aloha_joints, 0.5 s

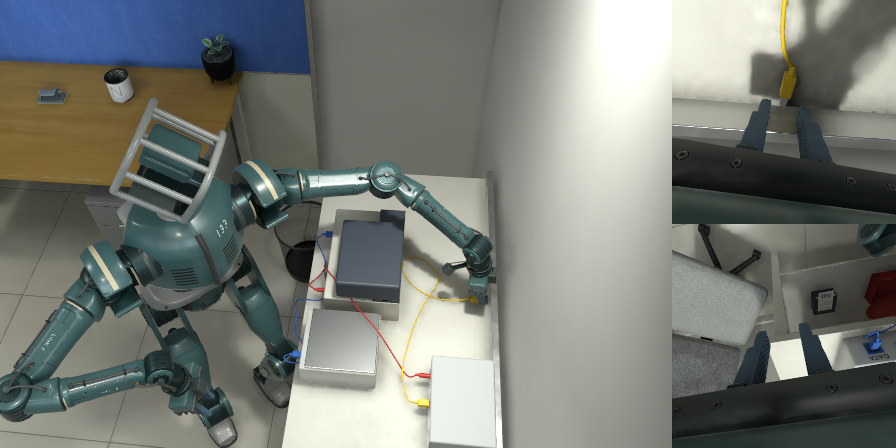R joints 86 66 -93 137 77 -69 22, 353 -173 143, 21 26 -94, -78 63 0, 34. L joints 86 65 -110 52 99 -60 25, 496 620 49, 14 12 -98, -62 79 1, 30. Torso joints 395. Base. Camera 1100 -257 1680, -51 34 -79, 59 80 -4
[1.495, 1.127, -1.928, 0.900, 1.723, -1.055, 0.439, 0.27, 1.504, 1.145, -1.623, 2.386, 1.347, -1.199, 0.384, 0.31, 0.395, 0.000, 0.000, 0.000]

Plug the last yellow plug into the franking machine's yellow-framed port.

[1.404, 1.085, -1.909, 0.836, 1.758, -0.995, 0.414, 0.27, 1.504, 1.146, -1.624, 2.387, 1.347, -1.199, 0.384, 0.31, 0.395, 0.000, 0.000, 0.000]
